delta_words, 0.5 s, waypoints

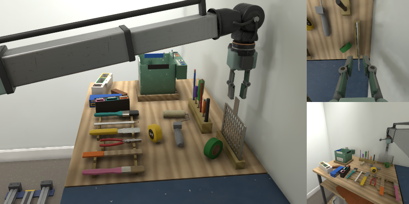R 256 351 854, -1 100 0, 99 1 11, 25. Base. Camera 560, 0 41 91, 100 0 0

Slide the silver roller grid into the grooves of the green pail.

R left 1 down 34 near 1
